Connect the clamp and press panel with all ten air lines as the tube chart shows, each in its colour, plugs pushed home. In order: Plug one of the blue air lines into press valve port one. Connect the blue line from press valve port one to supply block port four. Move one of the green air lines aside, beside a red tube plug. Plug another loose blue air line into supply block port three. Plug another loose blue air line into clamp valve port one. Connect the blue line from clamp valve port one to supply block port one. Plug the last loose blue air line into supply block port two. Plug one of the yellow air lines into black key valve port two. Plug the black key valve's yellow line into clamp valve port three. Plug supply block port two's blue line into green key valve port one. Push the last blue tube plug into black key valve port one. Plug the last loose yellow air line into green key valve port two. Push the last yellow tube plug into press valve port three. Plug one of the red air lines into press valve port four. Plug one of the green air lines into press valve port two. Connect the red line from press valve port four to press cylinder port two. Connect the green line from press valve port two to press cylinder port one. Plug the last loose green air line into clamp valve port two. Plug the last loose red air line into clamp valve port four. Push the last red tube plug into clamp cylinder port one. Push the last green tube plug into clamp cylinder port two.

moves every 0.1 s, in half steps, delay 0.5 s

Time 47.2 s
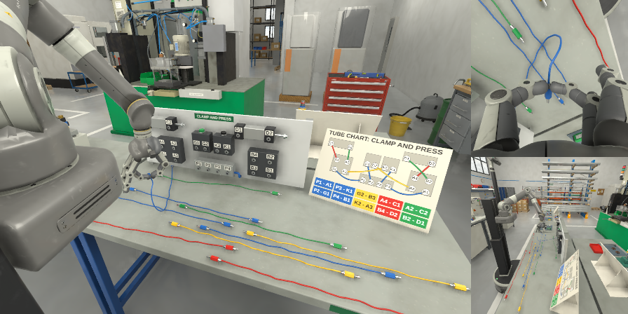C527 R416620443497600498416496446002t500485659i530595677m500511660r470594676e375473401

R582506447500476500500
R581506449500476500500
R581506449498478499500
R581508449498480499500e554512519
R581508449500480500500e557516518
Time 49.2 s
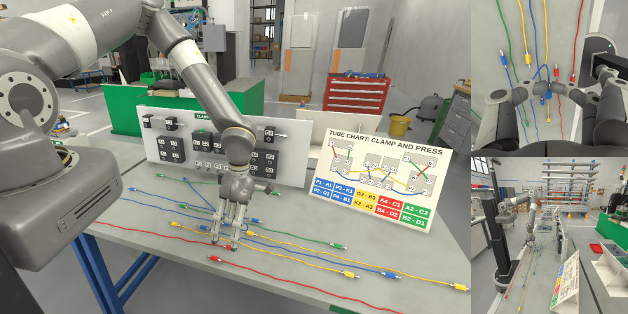C527 R501627389498600497457496410002t500485659i530594677m500511660r470594676e442481413

hold
hold
hold
R517498484
R538498469
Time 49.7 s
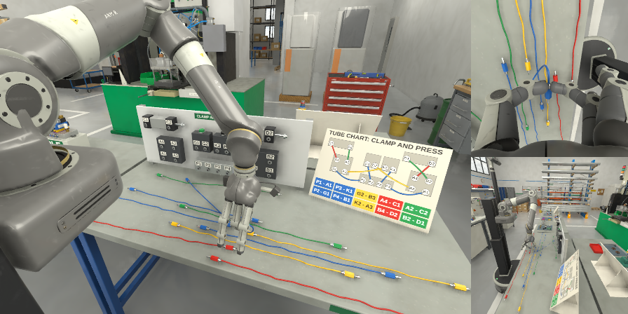C527 R504627387499600497457497410002t500485659i530594677m500511660r470594676e445482413

R556498455502504501500
R569500444502512501500
R581500437500522500500
R586498440500532500500
R594490457500540500500
R597480480501544498500
R587468518501548498500
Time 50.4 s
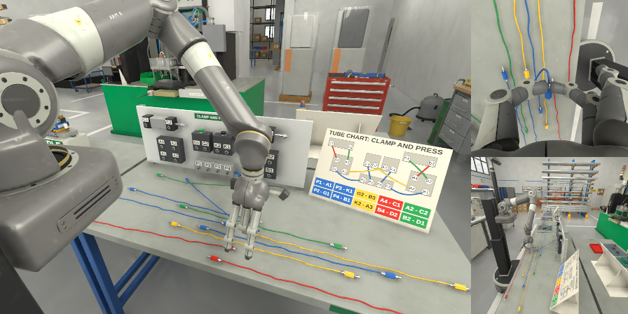C527 R511627381499600497456497410002t500485659i530594677m500511660r470594676e452484411

R570464555499552497500
R542468584499554497500
R515480601501554498500
R493492606501554498500
R478502604499554497500
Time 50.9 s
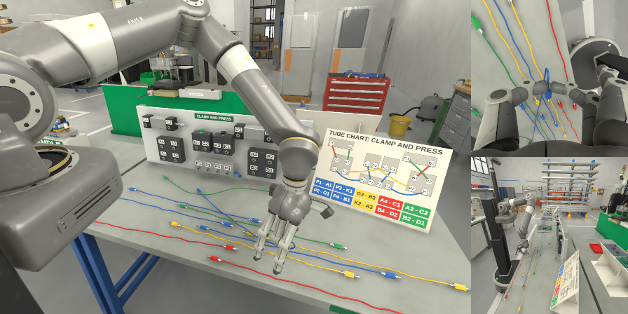C527 R533625368498600498434497425002t500485659i530594677m500511660r470594676e472489402

R467510604501554498500
R459516601501552498500
R455520597501548498500
R455520597501542498500
R456520595501538498500
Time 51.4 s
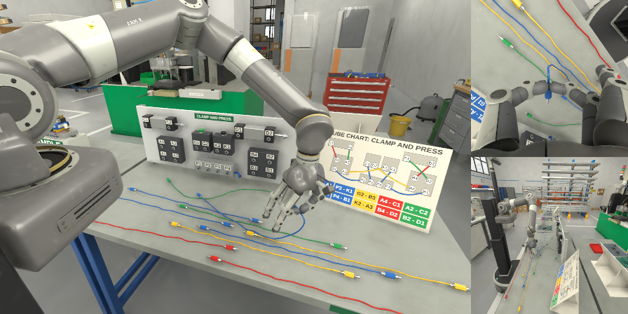C527 R545618390498600499404498472002t500485659i530594677m500511660r470594676e468490405

R459522594500532500500
R464524593500518500500
R473526587500506500500
R487526574
R501526559
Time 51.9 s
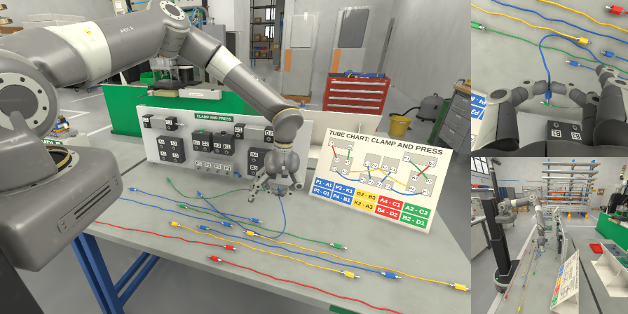C527 R536622416499600500401499515002t500485659i530594677m500511660r470594676e455495413

R507522542
R508514529
R507506516503500499500
R503504507
hold
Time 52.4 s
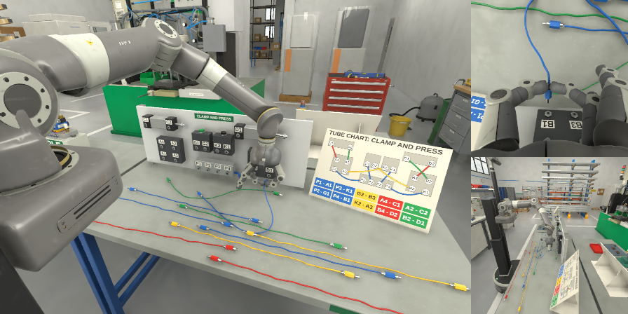C527 R526629443500600499406500534002t500485659i530594677m500511660r470594676e449504417

hold
R500498500
hold
hold
hold
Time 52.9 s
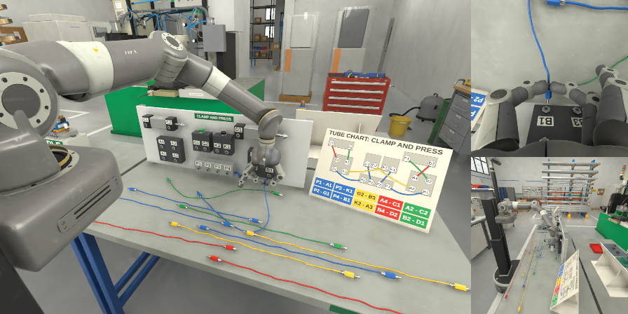C527 R528633450500600500406500533002t500485659i530594677m500511660r470594676e452510417

R505496508506502499500
R511492513509502496500
R510494511
R504500509503500499500
R502504508
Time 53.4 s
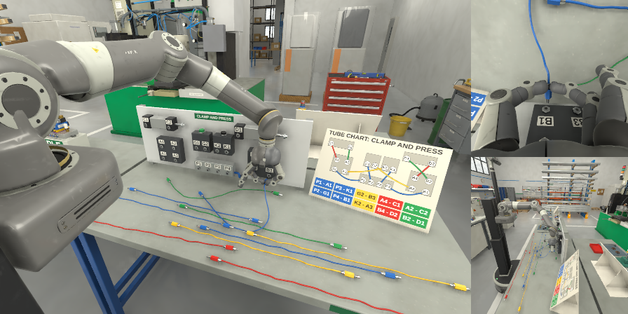C527 R528633450500600500406500533002t500485659i530594677m500511660r470594676e452510417

R501504506
R501500506
R503498507
R501496506506496499500
R500496507512492496500
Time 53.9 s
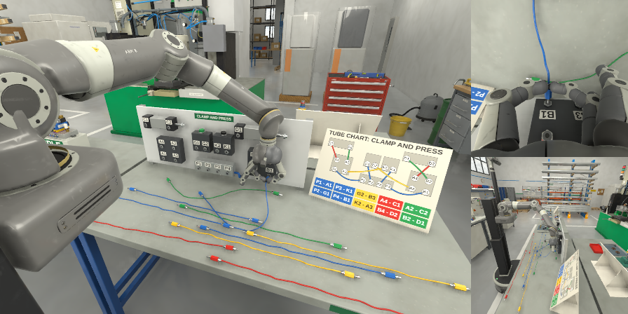C527 R530632453501600505406500534002t500485659i530594677m500511660r470594676e452509416

R500496507509492496500
R499496506
hold
hold
R498496511
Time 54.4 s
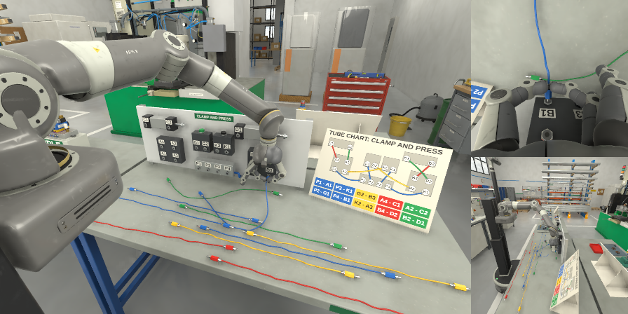C527 R530632454502600507405500532002t500485659i530594677m500511660r470594676e453510416

R501496514503498499500
R501496517506496499500
R501496522508494498500
R502496520
R501494524
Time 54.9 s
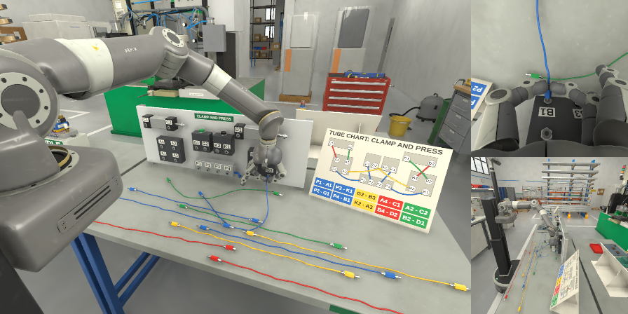C527 R530632454503599510405500530002t500485659i530594677m500511660r470594676e453508416

R503492530
R502490534
hold
R501494533
hold
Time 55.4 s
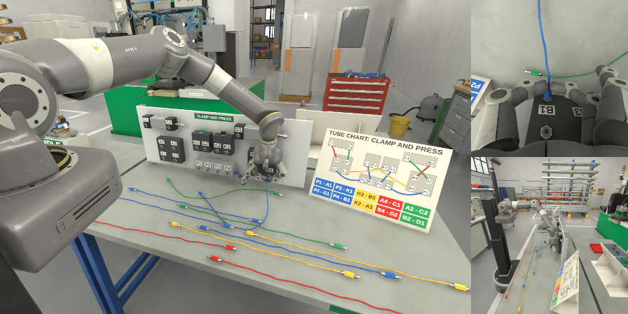C527 R531632455503599513404500528002t500485659i530594677m500510660r470594676e453508416

R503494530
R501494514
R498494508
R496494502
R494496499
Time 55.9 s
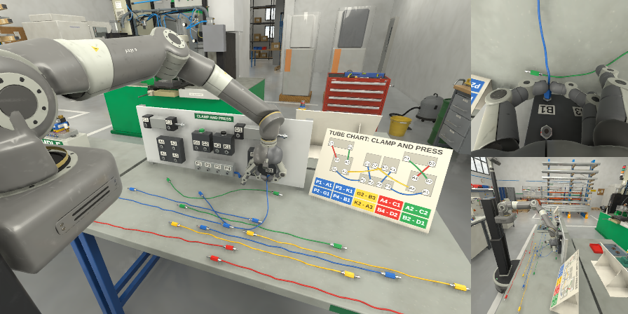C527 R531632457503599513404500529002t500485659i530594677m500510660r470594676e453508416

R495496497
hold
hold
R496498500t500508495m500488493
R496494500t500500499m500499500
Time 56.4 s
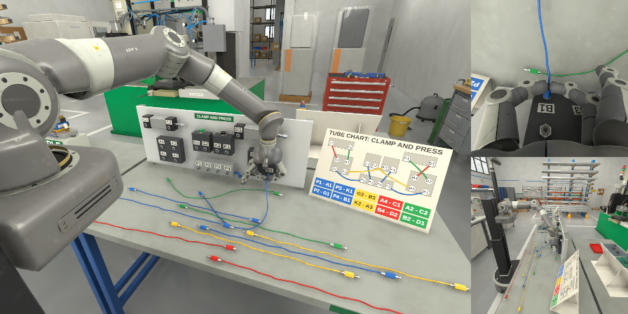C527 R531632457504599513404500528001t500485659i530594677m500510661r470594676e453507416

R496482495t500498500m500501500
R494468487t500497500m500503500
R484462469500498500500t500496500i500504498m500507500r500504498
R473464453497494501500t500496499i500517491m500507499r500516492
R446474458496484502500t500498499i500520488r500517491e455454505
R421486472496474502500i500520487r500516490
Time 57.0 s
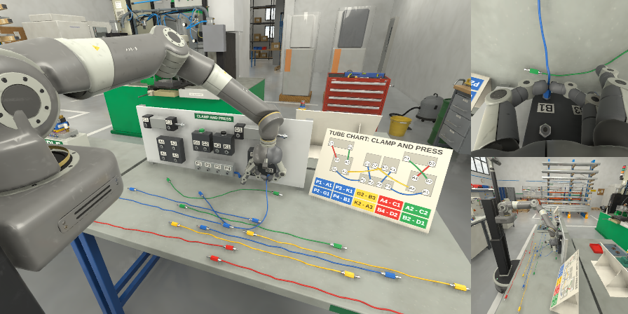C527 R531632457504599514404500528002t500484660i530594677m500510661r470594676e453507416

R412498491494466501500i500514490m500501500r500514490
R416506503492464502500i500509492r500512490
R424510510492464502500i500504496r500508493
R428512510492464502500i500504496
R429510513493464503500i500503497r500503497
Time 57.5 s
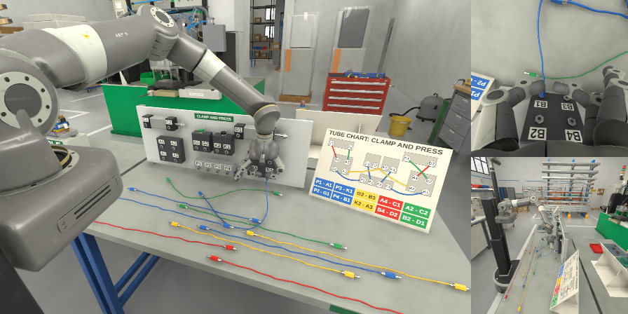C527 R524623448502599513402499522013t500480659i530608669m500517660r470608670e446495416

R428510514494464501500i500503497r500503497
R425512515493464500500r500503497
R421514515493464500500i500506494r500503497
R415516516494466499500i500507494r500506494
R410518517494470499500
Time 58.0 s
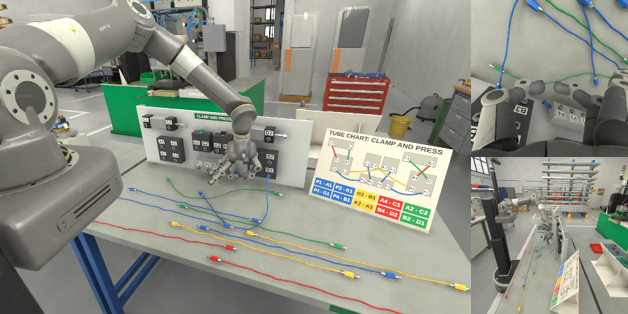C527 R501624448498600507401499488014t500480658i530619662m500517660r470620661e432491419

R412520517496480500500
R425522515500490500500
R448526508
R469528505500500500500
R486520503
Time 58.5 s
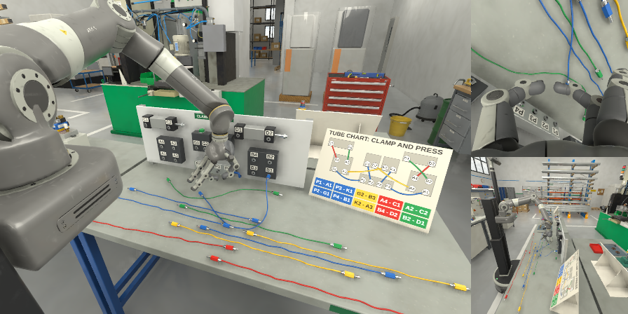C527 R482627452496600501409497458014t500480658i530619662m500517660r470617663e417492420

R496510502
hold
hold
hold
hold
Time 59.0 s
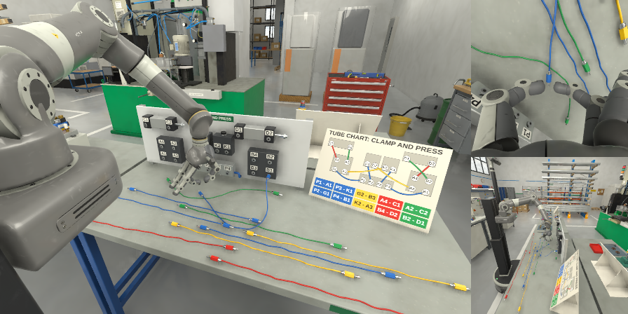C527 R462635456497600498415497447014t500480658i530625657m500517660r470619662e406495420

hold
R500522500
R497546501
R497556501
R498554499
R500544500
